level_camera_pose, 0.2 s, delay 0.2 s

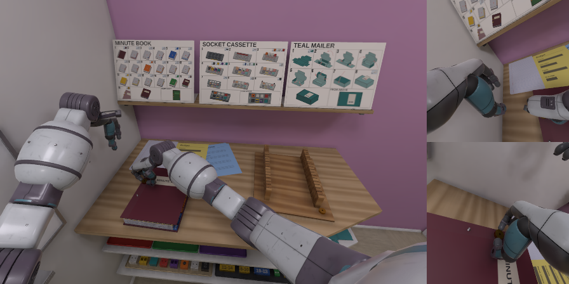R -330 683 664, -6 100 3, -89 -7 44, 12, tips 24 35 134, 26 82 136, 9 54 93. L -422 455 684, -1 100 6, 25 6 -97, 52, tips 21 -22 153, 30 -94 154, 6 -94 154. Base. Head -26 34. Camera 737, 0 56 83, 100 0 0
R417671416494600503411493544012t500500500i500500500m500500500 L395614421499600506525506403052t500500500i500500500m500500500 B500500500 E500500

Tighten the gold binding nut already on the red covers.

R417671416494600503411493544000t501513494i503485494m500499496
